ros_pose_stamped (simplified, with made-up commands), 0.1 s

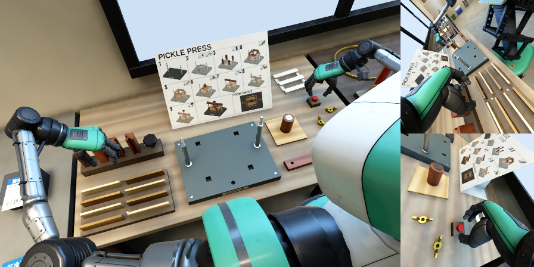R 568 -317 59, -1 0 -100, 50 87 0, 37, tips 15 20 124, 24 71 126, 6 73 125, -10 40 66, -21 39 60. L 420 475 199, 0 1 -100, 2 100 1, 43, tips 15 -18 124, 24 -75 126, 6 -75 125, -10 -40 66, -22 -39 59. Base. Camera -9 238 796, 58 -7 -81, -25 -96 -10
right_pose: {position: {x: 0.5675, y: -0.3173, z: 0.0586}, orientation: {x: -0.259, y: -0.966, z: 0.000, w: 0.004}}
right_gripper: {position: 0.0368}
right_thumb: {thumb_x: 0.0151, thumb_y: 0.0201, thumb_z: 0.1245}
right_index: {index_x: 0.0237, index_y: 0.0711, index_z: 0.1257}
right_middle: {middle_x: 0.0061, middle_y: 0.0727, middle_z: 0.1254}
right_ring: {ring_x: -0.0098, ring_y: 0.0398, ring_z: 0.0661}
right_little: {little_x: -0.0214, little_y: 0.0385, little_z: 0.0602}
left_pose: {position: {x: 0.4197, y: 0.4749, z: 0.1986}, orientation: {x: 0.011, y: 1.000, z: 0.005, w: 0.001}}
left_gripper: {position: 0.0426}
left_thumb: {thumb_x: 0.0151, thumb_y: -0.0178, thumb_z: 0.1244}
left_index: {index_x: 0.0238, index_y: -0.0753, index_z: 0.1256}
left_middle: {middle_x: 0.0058, middle_y: -0.0755, middle_z: 0.1253}
left_ring: {ring_x: -0.0098, ring_y: -0.0401, ring_z: 0.0660}
left_little: {little_x: -0.0216, little_y: -0.0386, little_z: 0.0594}
base: {forward: 0.0000, left: 0.0000, turn_left: 0.000}

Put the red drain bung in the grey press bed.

right_pose: {position: {x: 0.5679, y: -0.3171, z: 0.0560}, orientation: {x: -0.259, y: -0.966, z: 0.001, w: 0.003}}
right_gripper: {position: 0.0278}
right_thumb: {thumb_x: 0.0156, thumb_y: 0.0278, thumb_z: 0.1225}
right_index: {index_x: 0.0232, index_y: 0.0667, index_z: 0.1242}
right_middle: {middle_x: 0.0061, middle_y: 0.0683, middle_z: 0.1239}
right_ring: {ring_x: -0.0098, ring_y: 0.0403, ring_z: 0.0650}
right_little: {little_x: -0.0209, little_y: 0.0395, little_z: 0.0587}
left_pose: {position: {x: 0.4196, y: 0.4749, z: 0.1985}, orientation: {x: 0.011, y: 1.000, z: 0.005, w: 0.001}}
left_gripper: {position: 0.0294}
left_thumb: {thumb_x: 0.0156, thumb_y: -0.0247, thumb_z: 0.1229}
left_index: {index_x: 0.0233, index_y: -0.0703, index_z: 0.1247}
left_middle: {middle_x: 0.0058, middle_y: -0.0721, middle_z: 0.1239}
left_ring: {ring_x: -0.0098, ring_y: -0.0402, ring_z: 0.0645}
left_little: {little_x: -0.0211, little_y: -0.0391, little_z: 0.0583}
